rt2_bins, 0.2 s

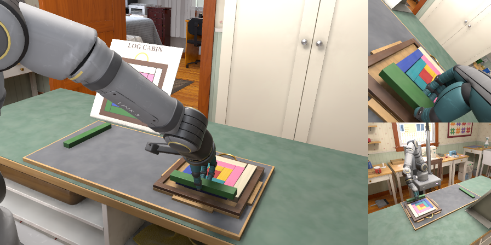R 409 -239 64, 10 0 -100, 99 0 10, 20, tips 13 22 104, 18 54 106, 3 54 105. Base. Camera -163 -468 466, 82 41 -39, 45 -89 4

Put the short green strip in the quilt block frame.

0 127 127 121 133 127 131 240 127 127 129 128 128 128 128 128 128 128 128 128
